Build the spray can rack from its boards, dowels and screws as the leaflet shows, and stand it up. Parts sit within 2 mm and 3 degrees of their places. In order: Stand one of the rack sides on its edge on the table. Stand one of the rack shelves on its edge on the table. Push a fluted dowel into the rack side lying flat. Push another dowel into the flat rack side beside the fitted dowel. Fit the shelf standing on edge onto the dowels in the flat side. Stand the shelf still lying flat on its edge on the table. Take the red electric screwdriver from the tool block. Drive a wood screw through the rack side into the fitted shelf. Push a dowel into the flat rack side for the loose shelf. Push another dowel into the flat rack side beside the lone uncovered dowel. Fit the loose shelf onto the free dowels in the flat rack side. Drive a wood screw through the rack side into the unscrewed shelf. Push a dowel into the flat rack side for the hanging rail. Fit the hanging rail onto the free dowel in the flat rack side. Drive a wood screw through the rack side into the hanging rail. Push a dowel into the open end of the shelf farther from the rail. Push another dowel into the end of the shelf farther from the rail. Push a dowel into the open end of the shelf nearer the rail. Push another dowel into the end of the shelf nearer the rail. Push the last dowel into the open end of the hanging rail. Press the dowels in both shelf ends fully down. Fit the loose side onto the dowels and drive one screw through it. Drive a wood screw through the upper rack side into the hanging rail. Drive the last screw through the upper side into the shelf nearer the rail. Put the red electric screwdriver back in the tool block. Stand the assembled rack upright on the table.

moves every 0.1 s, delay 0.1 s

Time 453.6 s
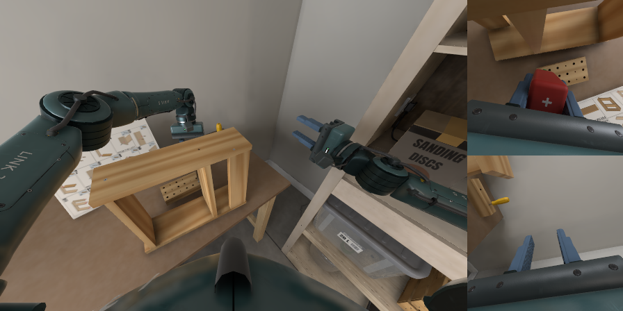C542 R541558348451499587501400500040e626562251 L455604363503596473401500489042e428534310 E500542

L501509500
L500507500
L500509500
L500512500
hold
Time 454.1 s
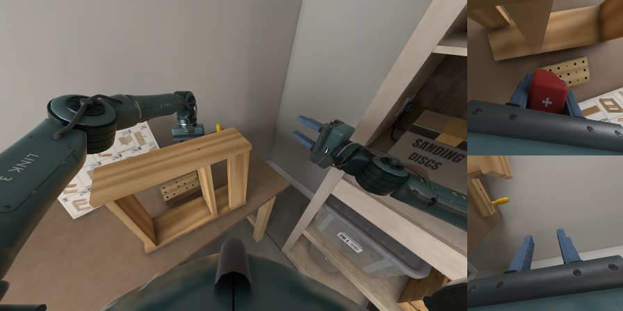C542 R541558348451499587501400499040e625562251 L456607364503596473401500488042e429536310 E500542

hold
hold
L500511500
L500504500
L500496500
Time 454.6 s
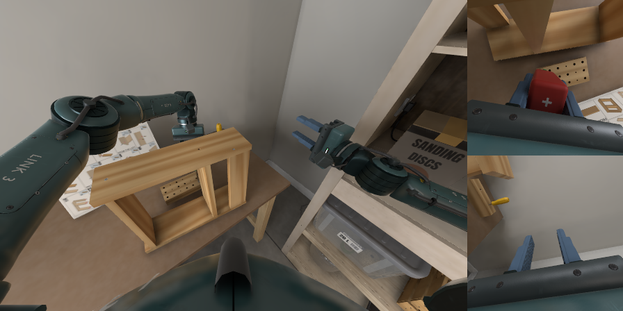C542 R541558348451499587501400499040e625562251 L455607364502596472401499488042e430537311 E500542

L500488501
L500481500
L500480499
L500483499
L500483500
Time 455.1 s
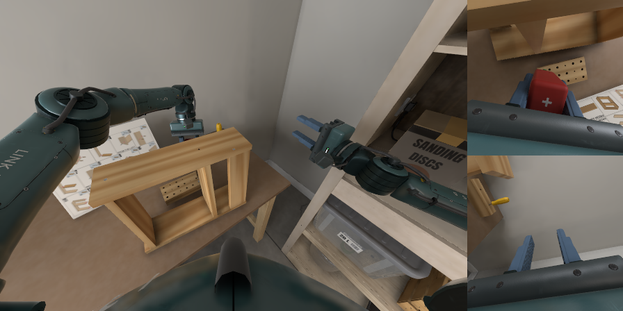C542 R541558348451499587501400500040e625562251 L455601364503596473401500488042e428533310 E500542

L501482500
L501485500
L500489500e503492500
hold
hold
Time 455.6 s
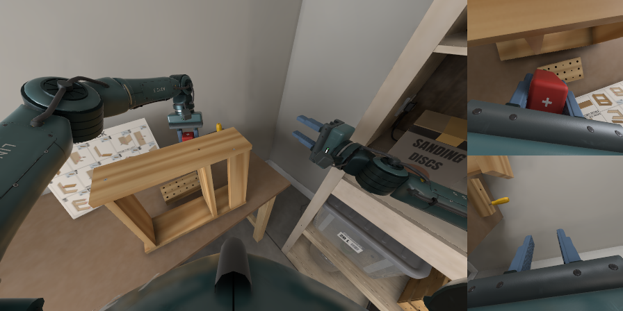C542 R541558348451499587501400500040e626562251 L456594363503596473401500489042e428528309 E500542

hold
L500506500
L500513501
L500516501
L500515501
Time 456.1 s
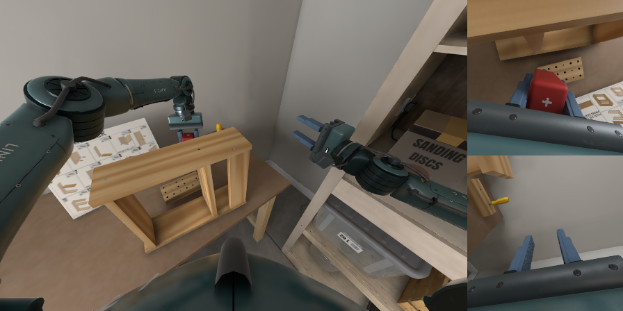C542 R541558348451499587501400500040e626562251 L456596364503596473401500489042e428529309 E500542

L500513500
L500512500
L500510500
L500507501
L500504501
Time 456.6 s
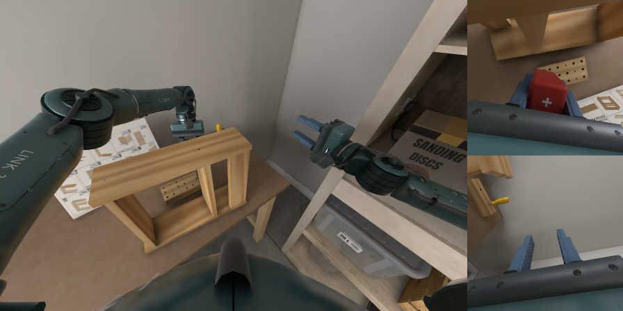C542 R541558348451499587501400500040e626562251 L456603364503596473401500489042e429534310 E500542

L500502500
hold
hold
hold
hold
L500502500
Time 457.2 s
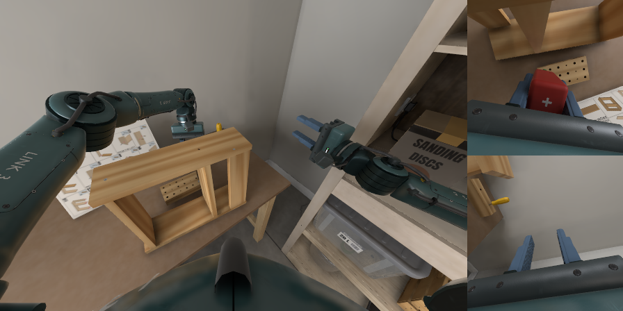C542 R541558348451499587501400500040e626562251 L456605364503596473401500489042e430535310 E500542

L500505500
L500506500
L500504500
L500504500
L500506500
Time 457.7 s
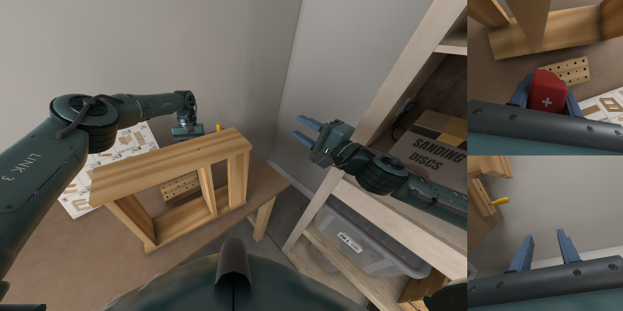C542 R541558348451499587501400500040e625562251 L455606364503596473401500488042e430536310 E500542

hold
hold
hold
hold
hold
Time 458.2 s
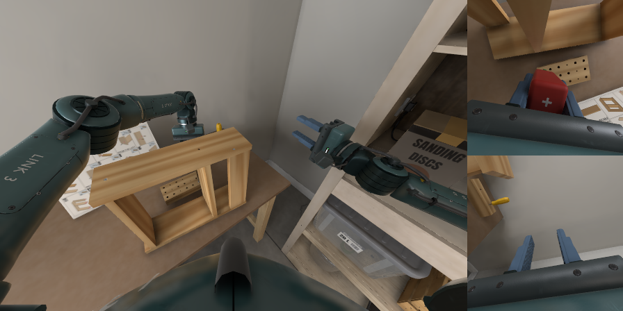C542 R541558348451499587501400500040e625562251 L455607365503596473401500488042e431537310 E500542

hold
hold
hold
hold
hold
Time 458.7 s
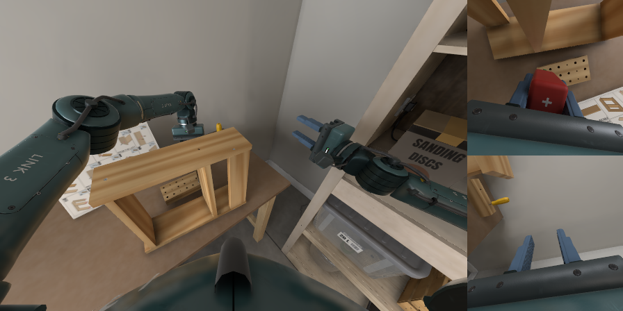C542 R541558348451499587501400500040e625562251 L455607365503596473401500488042e431537310 E500542

hold
hold
hold
hold
hold
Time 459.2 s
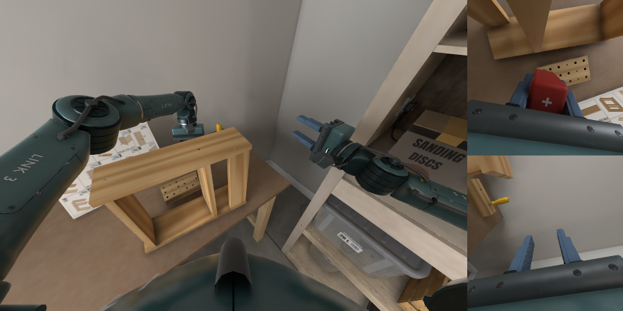C542 R541558348451499587501400500040e625562251 L455607365503596473401500488042e431537310 E500542

hold
hold
L500496499
L500488499
L500481500
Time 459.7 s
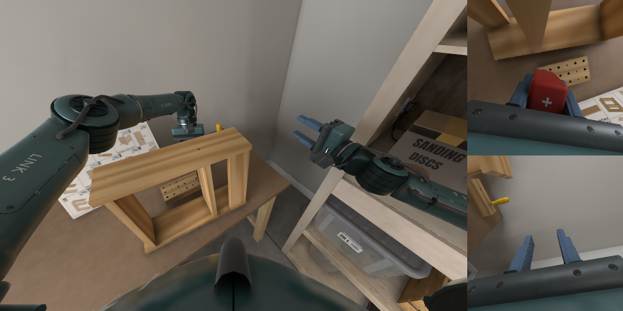C542 R541558348451499587501400500040e626562251 L455606364503596473401500489042e430536310 E500542

L501479500
L500481500
L500484500
L500483500
L500483500
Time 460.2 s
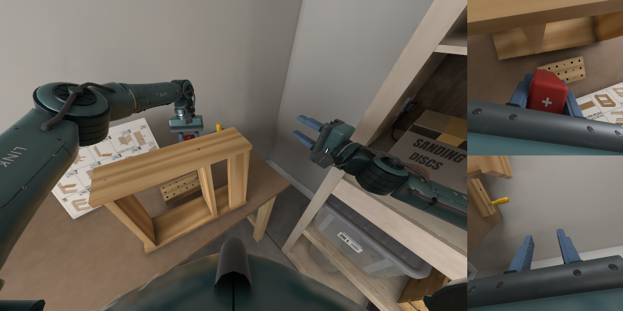C542 R541558348451499587501400500040e626562251 L456597364503596473401500489042e429531309 E500542

L500485500
L500490500
hold
hold
hold
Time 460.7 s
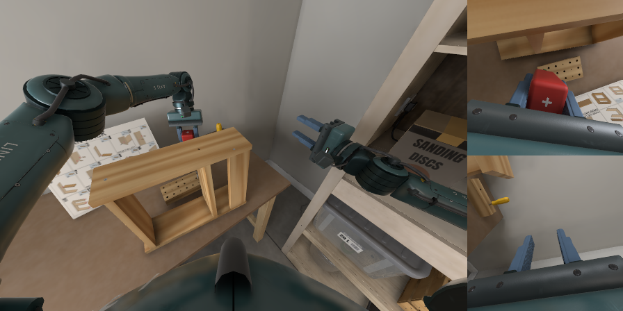C542 R541558348451499587501400500040e626562251 L456592364503596473401500489042e429528309 E500542

R503507497 L499492499500506500500
R508516494 L497483498500512500500
R514527491 L495472496500518500500
R517534488e500511473 L493467495500522500500
R518538487e496520468 L492463496500526500500
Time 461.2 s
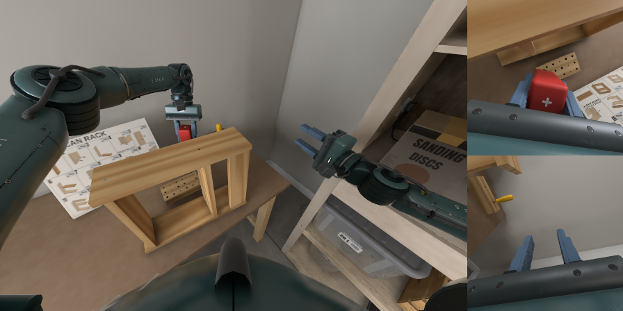C542 R545566345451499587501400500040e626564246 L454585363498596473400500508042e429525308 E500542

R518539486 L492461496500528500500
R518537487 L492460495499529500500
R516532489 L492460495499528500500
R513526491 L492461496500528500500
R510521493 L492461497500528500500
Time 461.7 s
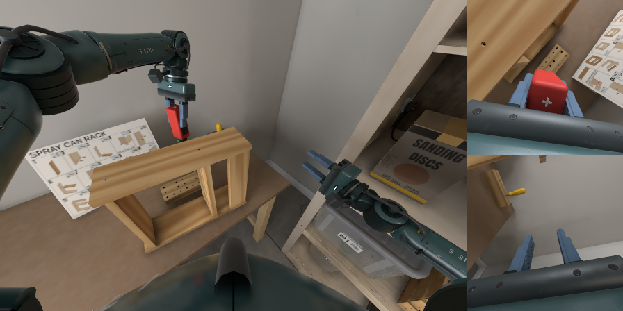C542 R554584339451499587501400499040e620579227 L450565361485596477416500555042e427514305 E500542

R507514495 L492460496500528500500e498476489
R504508497 L492460496500528500500
R502504499 L492460497500528500500
L493461497500528500500
L494462496500528501500
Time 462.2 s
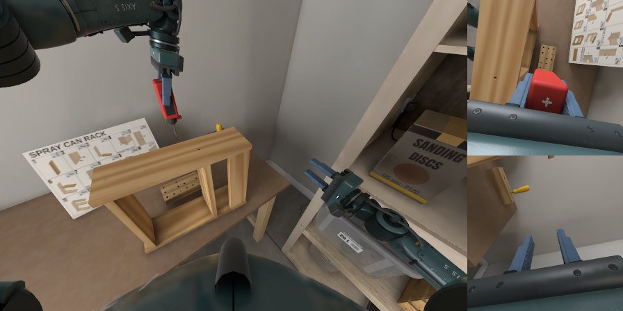C542 R557589337451499587501400499040e612588220 L445545359476596487454500589042e426503300 E500542

L495462496500529501500
L498465494499529500500
L502469492499528500500
L508475490500528500500
L513480488500528500500
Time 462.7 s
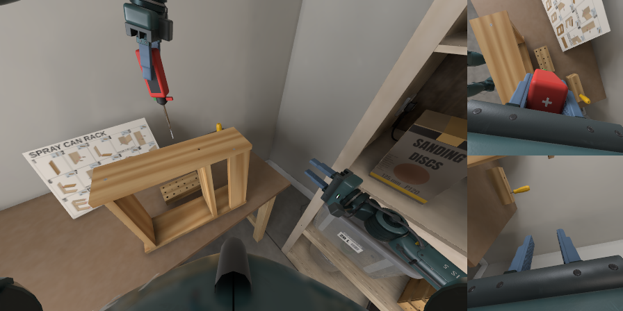C542 R557589337451499587501400499040e612588220 L445527356472596501503500600042e423494294 E500542

L518485485500528500500e492484484
L522489482500528500500e494482483
L527493480500528500500e494486485
L530497479500527500500e494492490
L529499480499525500500e496495494
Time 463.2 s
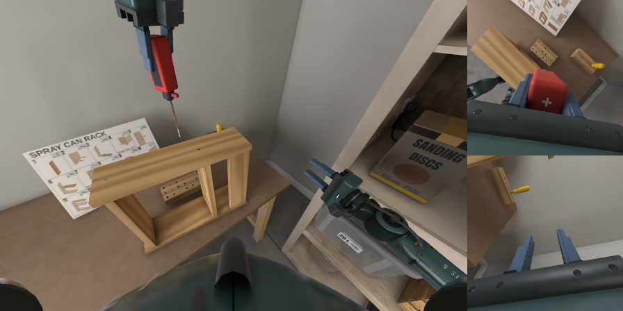C542 R557589337451499587501400499040e612588220 L455522348476596515552500586042e419487287 E500542

L526499482499522499500e497497495
L522499485500518499500
L517499488500515500500
L512499492500510500500
L508499495500506500500
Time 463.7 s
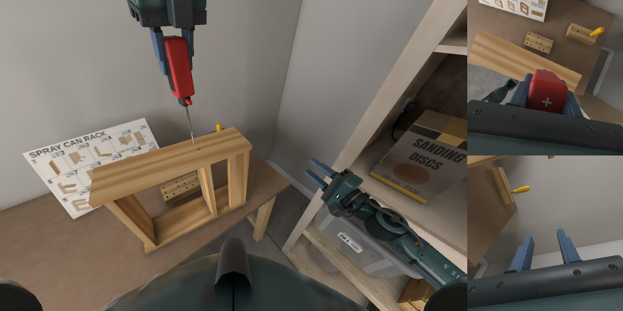C542 R557589337451499587501400499040e612588220 L467522340483596522578500563042e417485284 E500542

L504499498500503500500
L501499499
hold
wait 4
R499499499
hold
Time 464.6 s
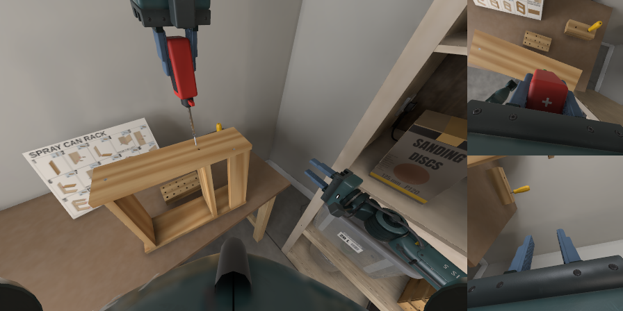C542 R557589337451499587501400499040e612588220 L468522339484596522580500560042e417485284 E500542

hold
hold
L503503499
L505506498
L505508498
L502508499
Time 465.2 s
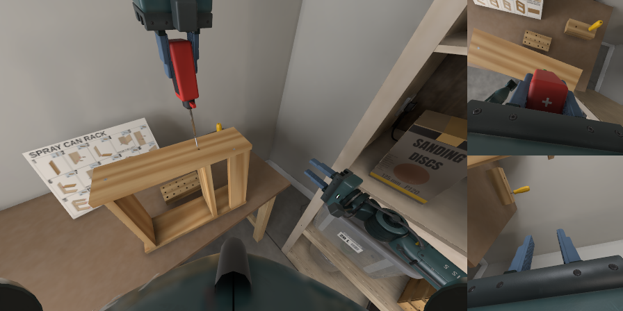C542 R557589337451499587501400499040e613587220 L469523339483596522580500560042e417485285 E500542

L500510500
R500500500 L500511500
hold
L501502499
L500499499
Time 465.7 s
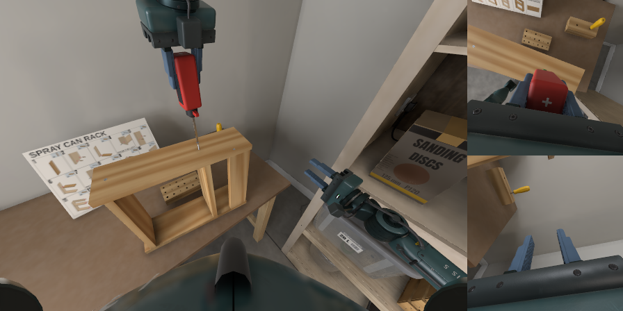C542 R557589337451499587501400499040e613587220 L470528338483596522580500560042e416487286 E500542

hold
hold
hold
L500504500
L500509500
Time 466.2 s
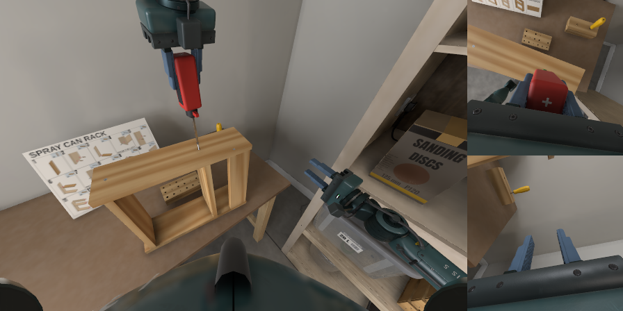C542 R557589337451499587501400499040e613587220 L470528338483596522580500560042e416487286 E500542

L500511500
L500511499
L500513500
L500515501
L500516502
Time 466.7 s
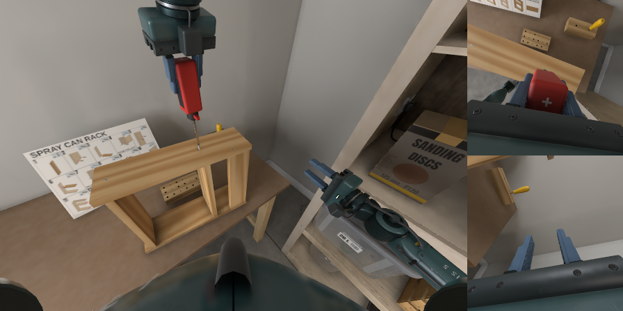C542 R557589337451499587501400499040e612588220 L470530338483596524580499560042e415487286 E500542

hold
L499516502
L499516502
hold
L500516502
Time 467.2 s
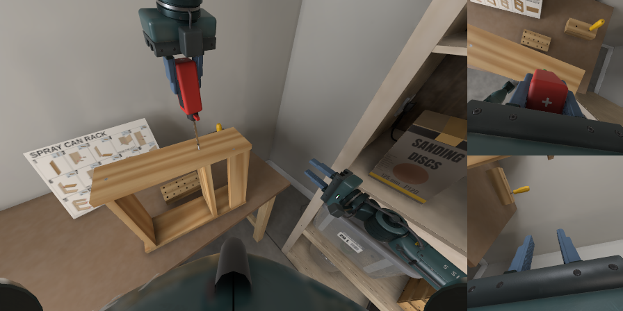C542 R557589337451499587501400499040e612588220 L470530338483595524580499560042e415487286 E500542

L500516502
L500516502
hold
L500516502
hold
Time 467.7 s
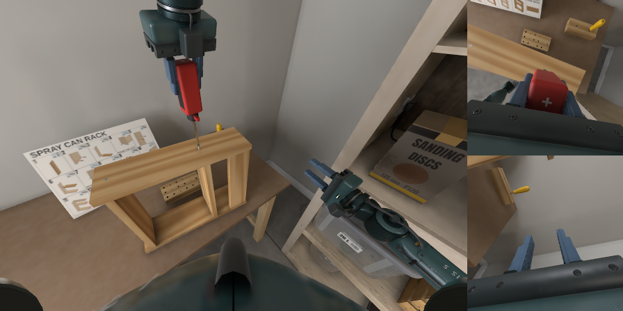C542 R557589337451499587501400499040e612588220 L470531339483595524580499561042e415488287 E500542

L500516502
hold
hold
L500516502
hold
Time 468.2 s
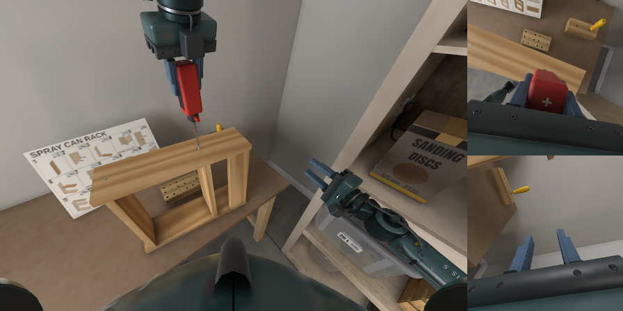C542 R557589337451499587501400499040e612588220 L470531339483595524579499561042e415488287 E500542

hold
R500501502
L500515501
L500515501
hold
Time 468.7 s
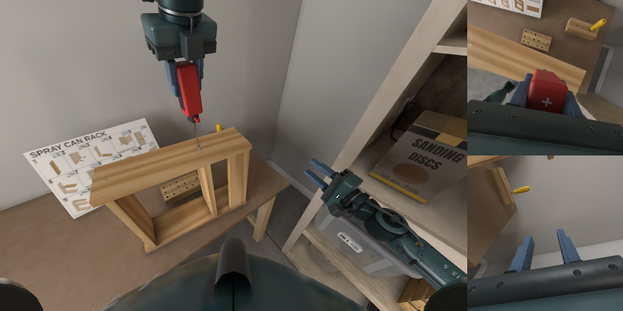C542 R557589337451499587501400499040e612588220 L470532338483595524579499561042e415488287 E500542

hold
hold
L500514502
hold
hold
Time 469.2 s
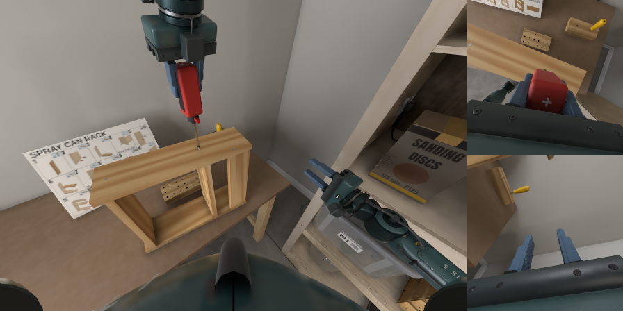C542 R557589337451499587501400499040e612588220 L470532338483595524579499561042e415488287 E500542

hold
L500513502
L499513504
L499514504
hold
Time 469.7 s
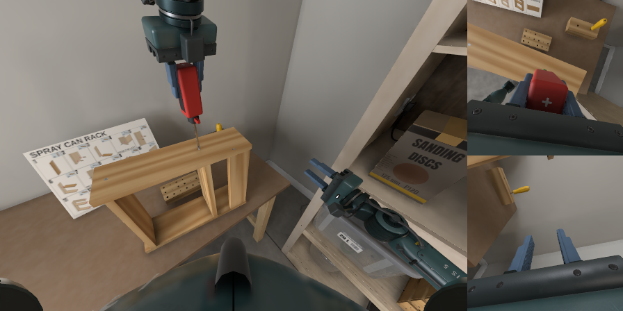C542 R557589337451499587501400499040e612588220 L470532339483596523579499561042e415488287 E500542

hold
L500514502
L500514502499502500500
hold
hold
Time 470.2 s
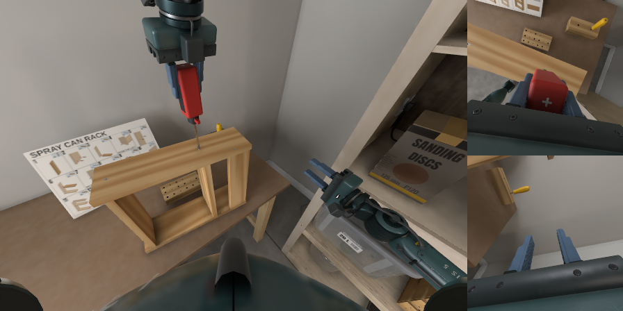C542 R557589337451499587501400499040e612588220 L470533339483596523579499561042e415489287 E500542

L500514503
hold
hold
L500514502
hold
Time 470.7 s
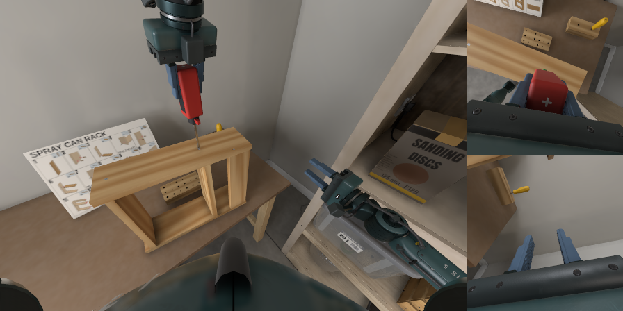C542 R557589337451499587501400499040e612588220 L470533339483596523579500561042e415489288 E500542

L500514502
L499514503
hold
L500514503e498502501
L500514503
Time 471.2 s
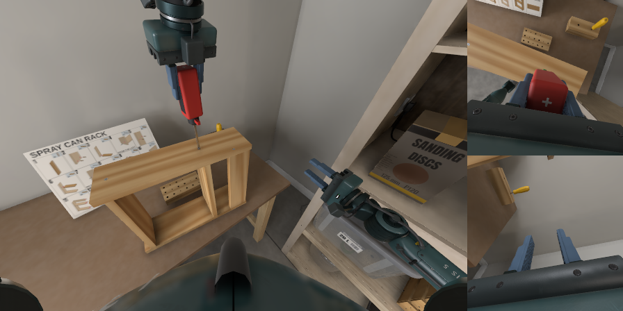C542 R557589337451499587501400499040e612588220 L470534339483596523579499561042e415489288 E500542

L500515502
hold
hold
L499515503
hold
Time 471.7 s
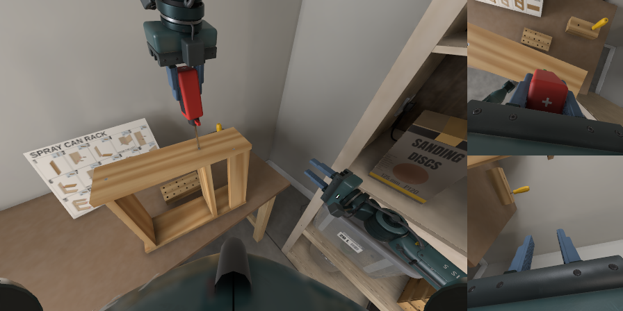C542 R557589337451499587501400499040e612588220 L470534339483596523579499561042e415488287 E500542

L500515503
L500515503
hold
L500515503
hold
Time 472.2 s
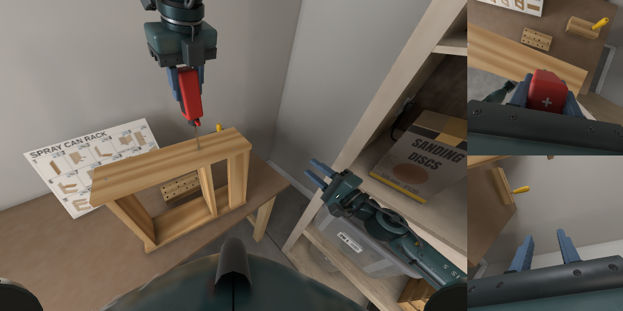C542 R557589337451499587501400499040e612588220 L470534339483596523579499561042e415488287 E500542

L500516503
hold
hold
hold
hold
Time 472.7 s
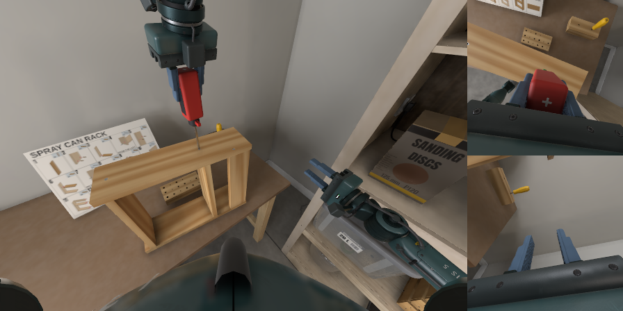C542 R557589337451499587501400499040e612588220 L470535339483596523579500561042e415488287 E500542

hold
R500507494 L500508501499502500500
R500514484 L500501500500502500500
R499522472500499500500 L500491499500501500500
R499527462500499500500 L500481499
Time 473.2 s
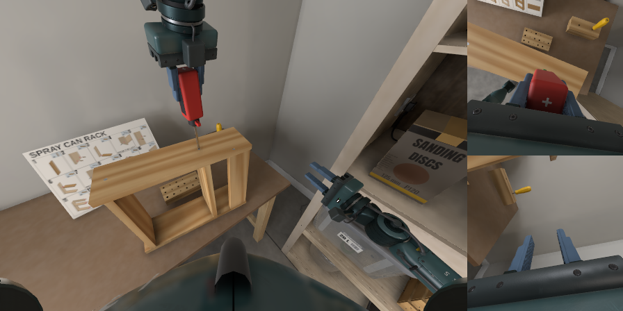C542 R557591334451499587501400499040e609590215 L470534338482596523579500561042e415488286 E500542

R499530457 L500478498
R500531456 L500482498
R500532457 L500490500
R500532457
R500531458
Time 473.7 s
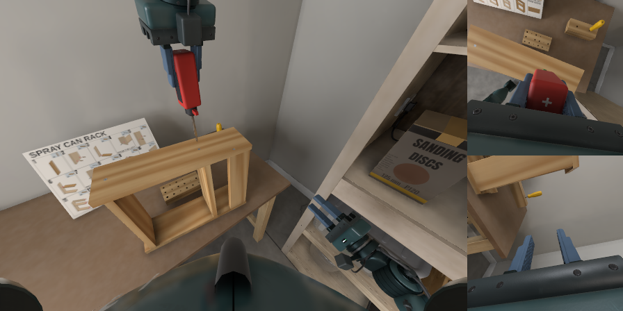C542 R557607313451499587501400500040e585596190 L470526338483596523579500561042e417486285 E500542

R500530460500500501500
R499527464 L500500499
R500524469
R500519474
R500515480
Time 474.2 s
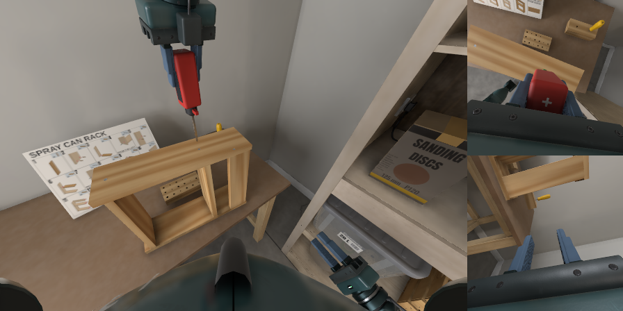C542 R557621293451499587502400500040e568592178 L470527338483596523579500561042e417486285 E500542

R500510487
R500507492
hold
hold
hold
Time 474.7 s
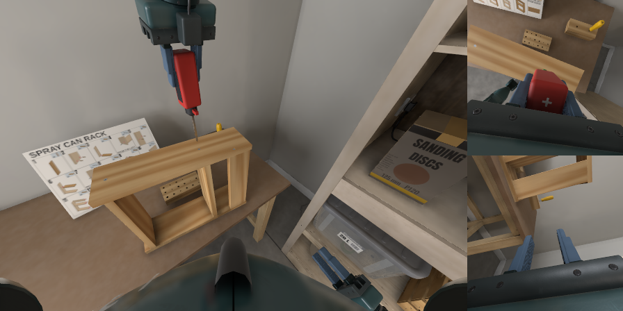C542 R557626286451499587501400500040e564590176 L470527338483596523579500561042e417486285 E500542

B503499495
B514495481
B528488462
B539483448
B543481443
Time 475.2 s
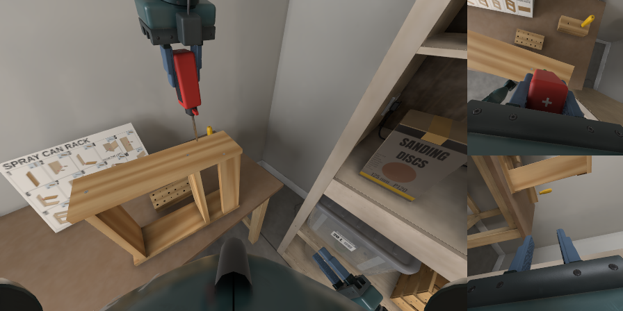C542 R557626287451499587501400500040e565590176 L470526338483596523579499561042e415486282 E500542

B539483447
B528488461
B513495481
hold
hold
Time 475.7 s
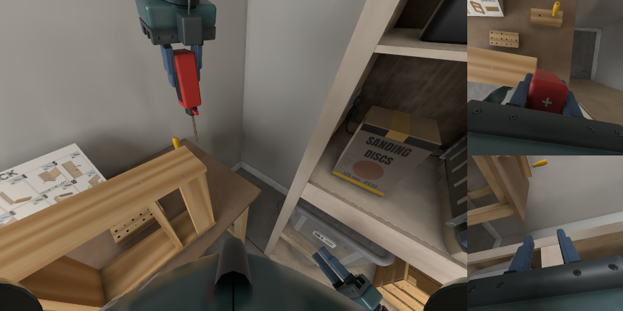C542 R557626286451499587502400500040e564590175 L470527338482596523579500561042e416486284 E500542

hold
hold
hold
hold
hold
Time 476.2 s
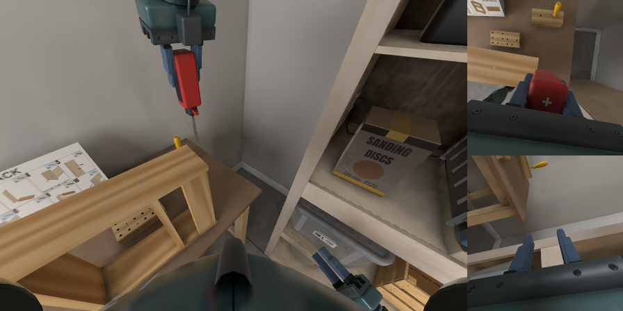C542 R557626287451499587501400500040e564590176 L470527338483596523579500561042e417486285 E500542

hold
L506496508500499500500
L512493518
L517493529500498500500
L515496535500497500500
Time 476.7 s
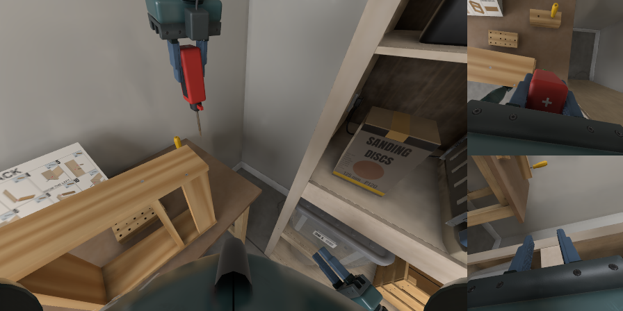C542 R557626287451499587501400500040e564590176 L473525343483596522579500562042e421486287 E500542

L501508533
L485521528501498500500
L471531523500498500500
L465536520500497500500
L464538519
